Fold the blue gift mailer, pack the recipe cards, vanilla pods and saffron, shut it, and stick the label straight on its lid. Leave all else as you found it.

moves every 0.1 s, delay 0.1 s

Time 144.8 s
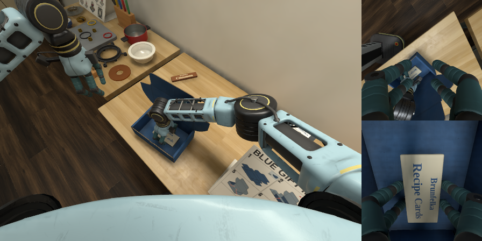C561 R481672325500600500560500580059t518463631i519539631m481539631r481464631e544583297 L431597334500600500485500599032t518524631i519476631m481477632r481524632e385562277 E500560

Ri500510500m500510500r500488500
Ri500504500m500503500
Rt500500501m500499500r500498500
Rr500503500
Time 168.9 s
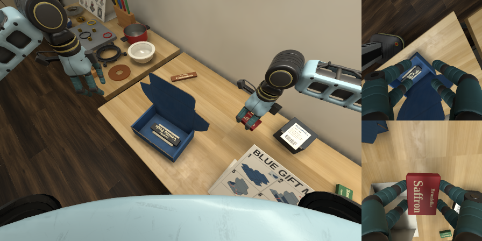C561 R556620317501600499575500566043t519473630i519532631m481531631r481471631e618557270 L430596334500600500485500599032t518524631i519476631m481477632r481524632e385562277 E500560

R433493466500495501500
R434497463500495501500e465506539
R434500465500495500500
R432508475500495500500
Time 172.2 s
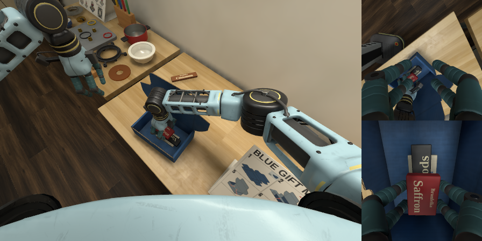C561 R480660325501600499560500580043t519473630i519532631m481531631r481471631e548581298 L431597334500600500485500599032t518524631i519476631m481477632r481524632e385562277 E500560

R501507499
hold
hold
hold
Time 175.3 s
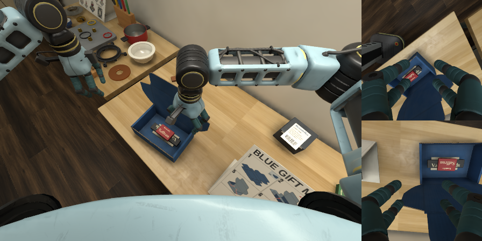C561 R507610311500600501411499546064t519460631i519540631m481540631r481460631e584553301 L430596334500600500485500599037t518527631i519473631m481473632r481527632e385562277 E500560

R537471499500439500500e534485483
R539475508501439501500 L512499503500502497500
R540480521503439503500 L532499511500506492500
R542486534504439505500 L551499519500510486500
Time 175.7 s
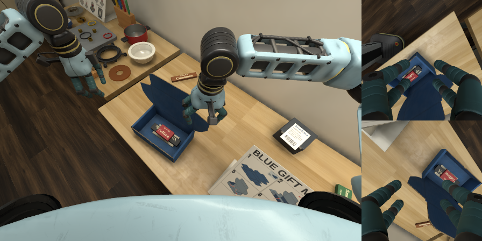C561 R517603311499600501401499489064t519460631i519540631m481540631r481460631e593550297 L431597335501600500486500599037t518527631i519473631m481473632r481527632e385563277 E500560

R543491544505440506500 L562499525500512483500
R544493549506440507500 L555499522500510484500
R544494551506440508500 L537499513
R544494552507440508500 L517499505501503494500
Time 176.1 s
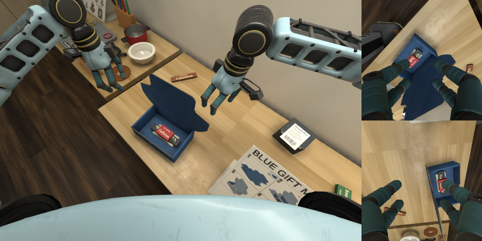C561 R531599326489599502435494424064t519460631i519540631m481540631r481460631e605552287 L449597342518598497498503600038t518527631i519473631m481473632r481527632e394566286 E500560

R543494552507440508500
R535495543506450507500
R523497528504468504500
R511499513503485502500 L500500499
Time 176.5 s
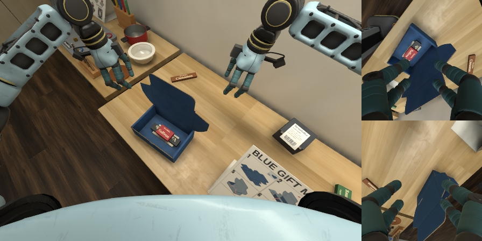C561 R544597341480598498492496400064t519460631i519540631m481540631r481460631e606553286 L452597343521598498500502600038t518527631i519473631m481473632r481527632e395566287 E500560

hold
hold
hold
hold
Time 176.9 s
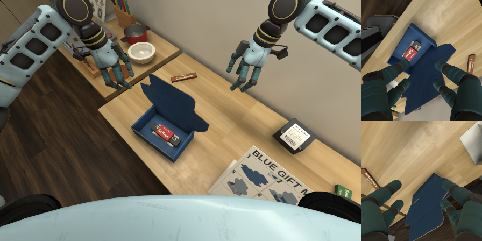C561 R545597343479598498500498400064t519460631i519540631m481540631r481460631e606553286 L452597343521598498500502600038t518527631i519473631m481473632r481527632e395566286 E500560

R500500499
hold
hold
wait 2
B500505495
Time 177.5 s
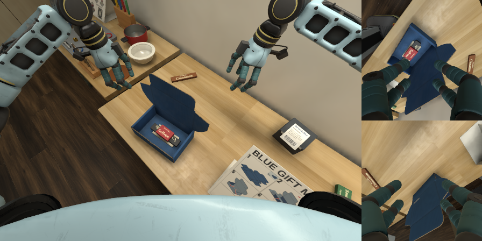C561 R545597343479598498500498400064t519460631i519540631m481540631r481460631e606553286 L452597343521598498500502600038t518527631i519473631m481473632r481527632e395566287 E500560

B500514486
B500524474
R495499498 B499534464
B500543455
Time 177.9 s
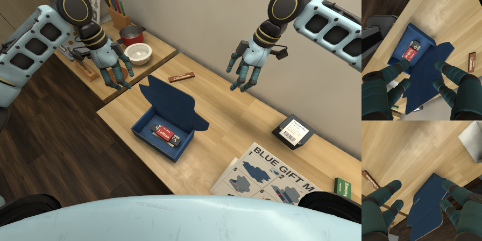C561 R545597343478598498500498400064t519460631i519540631m481540631r481460631e605553287 L451597343521598498500502600038t518527631i519473631m481473632r481527632e394566285 E500560

B500551447
R498499499 B501557441
B501562435
B502565431
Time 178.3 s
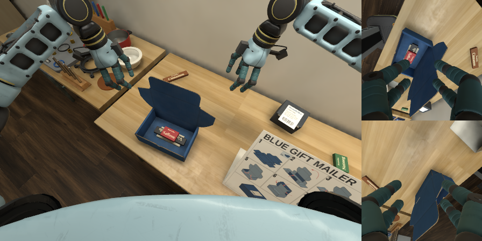C561 R545597343479598499500498400064t519460631i519540631m481540631r481460631e607553289 L452597343521598498500502600038t518527631i519473631m481473632r481527632e396567285 E500560

B502567430
B501567430
B501565432
B501562435
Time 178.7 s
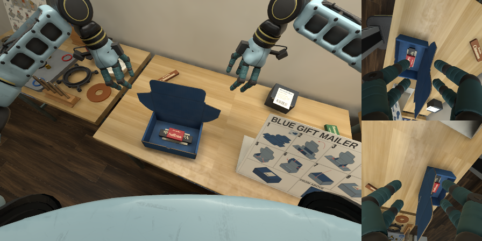C561 R545597343479598498500498400064t519460631i519540631m481540631r481460631e608553289 L452597343521598498500502600038t518527631i519473631m481473632r481527632e397566284 E500560

B501557440
B501551446
B501543455
B500534464
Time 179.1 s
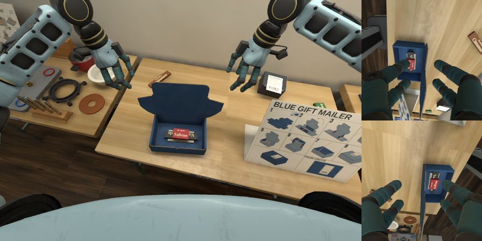C561 R546597344479598498500498400064t519460631i519540631m481540631r481460631e607553286 L452597343521598498500502600038t518527631i519473631m481473632r481527632e396567287 E500560

B499524474
B499515485
hold
hold
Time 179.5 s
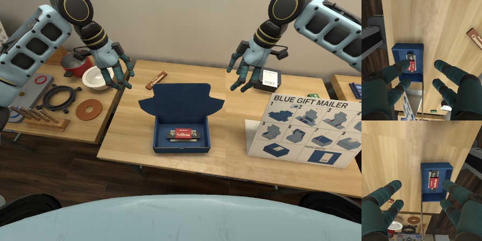C561 R546597343479598499500498400064t519460631i519540631m481540631r481460631e607553286 L452597343521598498500502600038t518527631i519473631m481473632r481527632e396566287 E500560

hold
hold
hold
hold
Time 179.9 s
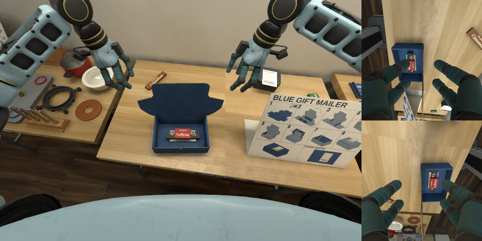C561 R545597343479598498500498400064t519460631i519540631m481540631r481460631e606553286 L452597343521598498500502600038t518527631i519473631m481473632r481527632e394566286 E500560

R499501498 L499501498
R500506499e499507501 L500506499e501507501
R501516499e499516501 L501515499e501516501
R501525499e499525501 L500525499e501525501
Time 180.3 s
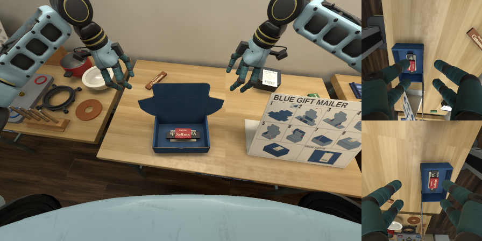C561 R545597343479598499500498400064t519460631i519540631m481540631r481460631e606553286 L452598343521598498500502600038t518527631i519473631m481473632r481527632e395567287 E500560

R500531499e499531501 L500532499e501531501
R500534499e499533501 L500534499e501533500
R499532499e499532501 L500532499e501532500
R500527498e499529501 L500526499e501529501
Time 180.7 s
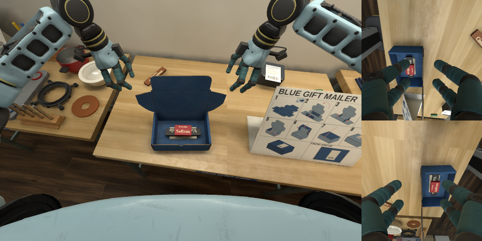C561 R545598343479598498500498400064t519460631i519540631m481540631r481460631e606552286 L452598343521598498500502600038t518527631i519473631m481473632r481527632e395566286 E500560

R500517498e498521502 L500517498e502522502
Le501513501
hold
hold
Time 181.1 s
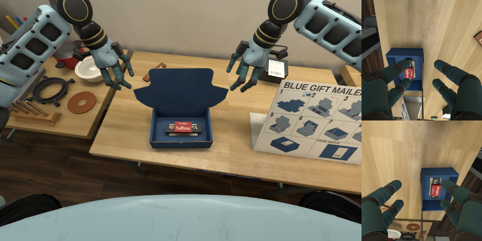C561 R545597343479598498500498400064t519460631i519540631m481540631r481460631e606553286 L452597343521598498500502600038t518527631i519473631m481473632r481527632e395566286 E500560

hold
R497503499t500505500i500495500m500495500r500505500 L508507499t500495500i500506500m500506500r500494500
R495505499 L517514499501500500500
R493507499t500505500i500495500m500495500r500505500 L525520498t500495500i500506500m500506500r500494500
R493507499501500500500t500505500i500495500m500495500r500505500 L527523498502499500500t500495500i500506500m500506500r500494500
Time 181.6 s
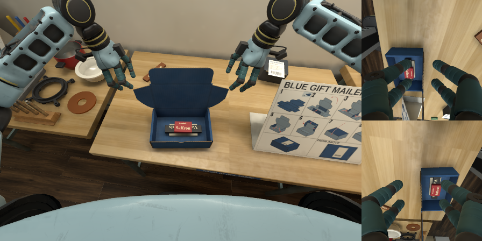C561 R544598343479598498500498400056t519464631i519536631m481537631r481463631e606554286 L455600343521598498500502600029t518523631i519478631m481477632r481523632e397568288 E500560

R493507499t500505500i500495500m500495500r500505500 L521525498t500495500i500506500m500506500r500494500
R492507499t500505500i500495500m500495500r500505500 L515528498t500495500i500506500m500506500r500494500
R492507499t500505500i500495500m500495500r500505500 L509530498t500495500i500506500m500506500r500494500
R492507499t500505500i500495500m500495500r500505500 L506529498t500495500i500506500m500506500r500494500
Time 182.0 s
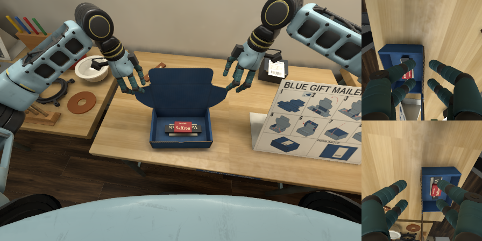C561 R542600343479598499500499400047t519469631i519532631m481532631r481468631e605555287 L461607343521598500499501600018t518518631i519483631m481483632r481517632e398571288 E500560

R492507499501500500500t500505500i500495500m500495500r500504500 L504521499t500495500i500506500m500506500r500494500
R492507499t500506500i500495500m500495500r500505500 Lt500495500i500506500m500506500r500494500
R492507498501499500500t500506500i500495500m500495500r500504500 L501504499t500495500i500506499m500506499r500494499
R492509498t500506500i500495500m500495500r500504500 Lt500495500i500506499m500506499r500493499
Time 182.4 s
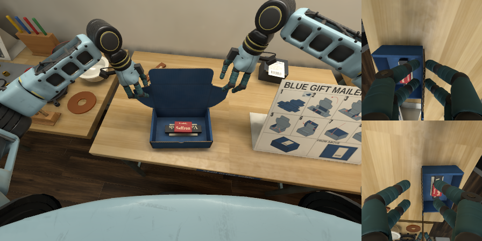C561 R540603343479598500500500400035t519475631i519527631m481527631r481473631e604555288 L463614343521598500499501600006t518512631i519490631m481489632r481511632e399574288 E500560

R493515498t500506500i500495500m500495500r500504500 Lt500495500i500504500r500499500
R493522499t500506500i500495500m500495500r500504500 Lt500495498i500508497m500508497r500491497
R494527499t500506500i500495500m500495500r500504500 Lt500486492i500523487m500523487r500476486
R494528499t500506500i500495500m500495500r500504500 Lt500477485i500535473m500535474r500464473
